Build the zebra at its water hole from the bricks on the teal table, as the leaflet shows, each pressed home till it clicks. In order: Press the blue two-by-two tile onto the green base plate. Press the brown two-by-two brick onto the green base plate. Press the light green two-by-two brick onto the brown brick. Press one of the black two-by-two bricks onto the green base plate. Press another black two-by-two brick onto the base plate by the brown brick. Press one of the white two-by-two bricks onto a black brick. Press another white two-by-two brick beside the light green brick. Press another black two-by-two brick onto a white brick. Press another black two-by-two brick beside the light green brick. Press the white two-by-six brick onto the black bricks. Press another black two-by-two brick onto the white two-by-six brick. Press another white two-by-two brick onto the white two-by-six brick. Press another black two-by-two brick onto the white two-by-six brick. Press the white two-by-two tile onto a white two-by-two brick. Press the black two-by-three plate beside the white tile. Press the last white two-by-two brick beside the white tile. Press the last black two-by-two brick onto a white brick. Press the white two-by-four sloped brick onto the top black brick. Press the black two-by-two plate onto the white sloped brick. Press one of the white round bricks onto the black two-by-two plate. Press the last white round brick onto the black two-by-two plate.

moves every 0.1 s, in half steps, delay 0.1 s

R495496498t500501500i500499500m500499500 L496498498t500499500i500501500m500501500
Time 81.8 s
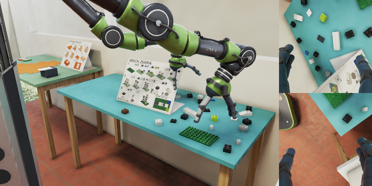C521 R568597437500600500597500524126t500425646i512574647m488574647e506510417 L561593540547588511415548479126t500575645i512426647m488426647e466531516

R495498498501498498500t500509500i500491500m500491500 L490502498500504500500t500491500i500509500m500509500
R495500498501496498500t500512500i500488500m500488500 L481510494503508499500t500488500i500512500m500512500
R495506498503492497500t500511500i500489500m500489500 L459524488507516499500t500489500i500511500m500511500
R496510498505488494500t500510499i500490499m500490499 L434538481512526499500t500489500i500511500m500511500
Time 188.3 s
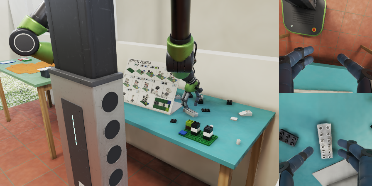C521 R571633546500600500412500452050t500466645i512533647m488533646e537547459 L447613515499600500422500562049t500534645i512467646m488467646e388528468

hold
hold
R501512497t500504501i500495500m500495501
R501526497
R501540497t500505500i500495500m500495500
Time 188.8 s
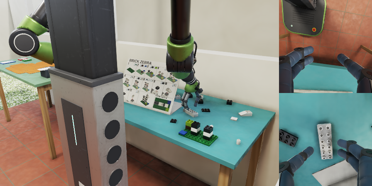C521 R571634546500600500412500452048t500467645i512532647m488532646e537547459 L447613515500600500422500562049t500534645i512467646m488467646e388528468

R499542498500502500500t500506500i500494500m500494500
R499530498t500506500i500494500m500494500
Rt500505500i500494500m500495500
Rt500506500i500494500m500494500
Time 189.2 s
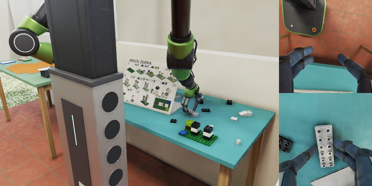C521 R571641546500600499412500453035t500473646i512525647m488525647e538545463 L447613515499600500422500562049t500534645i512467646m488467646e388528468

Rt500506500i500494500m500494500
Rt500501500i500499500m500499500
Rt500512495i500490496m500490496
Rt500524488i500481492m500481492
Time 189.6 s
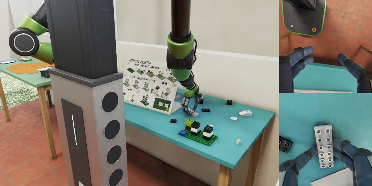C521 R571641546500600500412500453029t500476646i512522647m488522647e538545463 L447613515500600500422500562049t500534645i512467646m488467646e388528468

Rt500532483i500474489m500474489
hold
Rt500529485
R499492498t500529486
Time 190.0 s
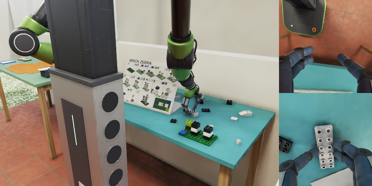C521 R571641546500600500412500453025t500479644i512521646m488521646e538545463 L447613515499600500422500562049t500534645i512467646m488467646e388528468

R499482498
R500464493500498500500
R501442483500494500500
R502426458501488502500
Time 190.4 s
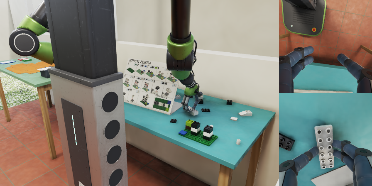C521 R571639546500600500412500453025t500479644i512521646m488521646e537546461 L447613515499600500422500562049t500534645i512467646m488467646e388528468

R503420425499484503500
R504428394499482503500
R506438374497480502500
R506450366497478502500
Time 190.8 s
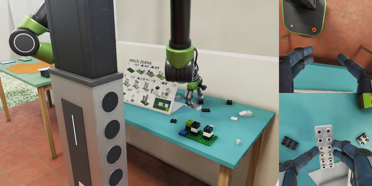C521 R571625533499600500417499445025t500479644i512521646m488521646e534552445 L447613515500600499422500562049t500534645i512467646m488467646e388528468

R507460364497476502500
R507466361498476504500
R506472359498478504500
R507476364498480501500
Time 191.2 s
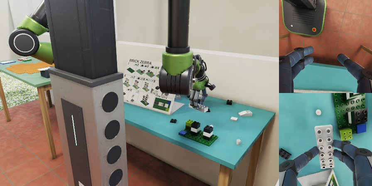C521 R573618510498600498425497434025t500479644i512521646m488521646e528555423 L447613515500600500422500562049t500534645i512467646m488467646e388528468

R505484372498482501500
R504496396498486501500
R502510428498490501500
R501516460498494501500
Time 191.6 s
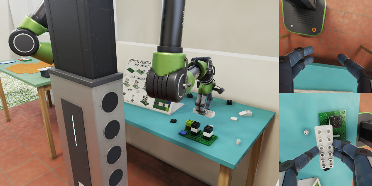C521 R573616489497600497432496427025t500479644i512521646m488521646e518553406 L447613515500600500422500562049t500534645i512467646m488467646e388528468

R501514483
hold
R502502499
hold
